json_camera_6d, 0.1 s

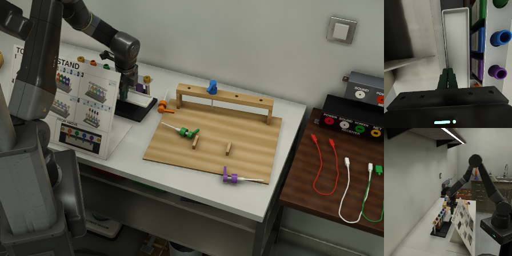R -244 -112 1828, -13 69 71, 42 -61 67, 2. Base. Camera 2095, 1 -74 -67
{"arm": {"position": [-0.244, -0.112, 1.828], "rotation": [-0.899, -0.384, 0.210, 0.418, -0.612, 0.671], "gripper": 0.002}, "base": [0.000, 0.000, 0.000]}

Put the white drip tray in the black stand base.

{"arm": {"position": [-0.281, -0.122, 1.842], "rotation": [-0.899, -0.387, 0.206, 0.418, -0.613, 0.670], "gripper": 0.004}, "base": [0.000, 0.000, 0.000]}
